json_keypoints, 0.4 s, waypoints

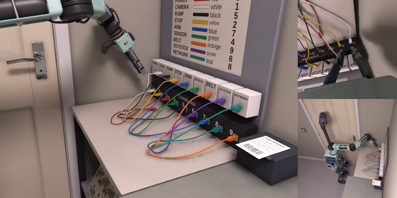R 717 280 154, 57 -1 -82, 0 100 0, 26. Base. Camera 249 -744 405, 42 84 -33, 90 -44 1
{"arm": {"points": [648.3, 280.2, 252.6, 716.8, 256.6, 154.1, 716.9, 302.7, 153.9]}, "base": [0.0, 0.0, 0.000]}

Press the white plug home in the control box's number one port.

{"arm": {"points": [680.8, 299.7, 198.1, 749.7, 276.6, 99.9, 749.7, 322.8, 99.8]}}
